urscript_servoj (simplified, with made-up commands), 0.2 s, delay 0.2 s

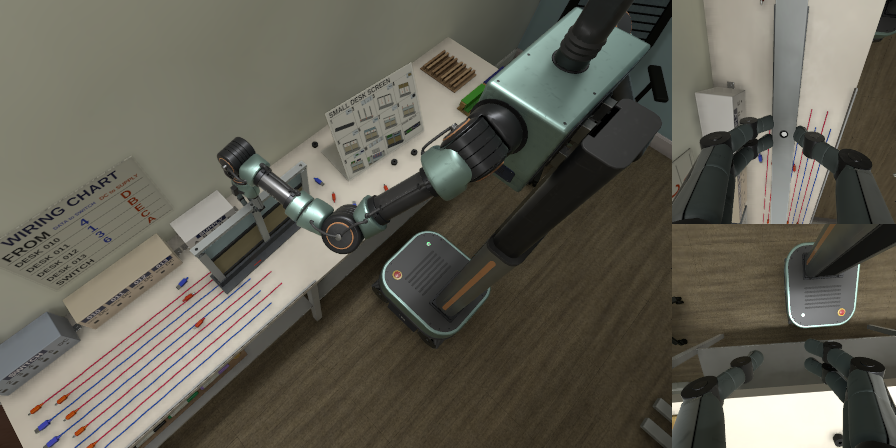R joints -49 9 120 9 -74 -85, 130 -256 84, -5 4 -100, 2 100 4, 45, tips 0 -31 145, 12 30 146, -12 30 146. L joints 22 44 77 39 -101 -7, 499 541 288, 3 4 -100, -100 -4 -3, 18, tips 0 18 144, 12 -17 146, -12 -17 146. Torso joints 878. Base. Camera -67 738 1271, 32 -30 -90, -69 -72 0
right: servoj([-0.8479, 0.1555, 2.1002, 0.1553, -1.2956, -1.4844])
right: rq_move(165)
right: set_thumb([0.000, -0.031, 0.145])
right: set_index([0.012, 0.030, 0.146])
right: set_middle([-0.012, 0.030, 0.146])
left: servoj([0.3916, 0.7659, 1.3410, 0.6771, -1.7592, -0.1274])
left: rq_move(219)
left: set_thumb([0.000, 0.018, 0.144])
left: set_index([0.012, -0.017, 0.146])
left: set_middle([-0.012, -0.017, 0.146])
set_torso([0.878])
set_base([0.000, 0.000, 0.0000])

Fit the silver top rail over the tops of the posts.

right: servoj([-0.8485, 0.1559, 2.1001, 0.1557, -1.2946, -1.4842])
right: rq_move(164)
right: set_thumb([0.000, -0.032, 0.145])
right: set_index([0.012, 0.031, 0.146])
right: set_middle([-0.012, 0.031, 0.146])
left: servoj([0.3801, 0.7793, 1.3414, 0.7090, -1.7399, -0.1247])
left: rq_move(249)
left: set_thumb([0.000, -0.012, 0.128])
left: set_index([0.012, 0.009, 0.134])
left: set_middle([-0.012, 0.008, 0.134])
set_base([0.000, 0.000, 0.0001])
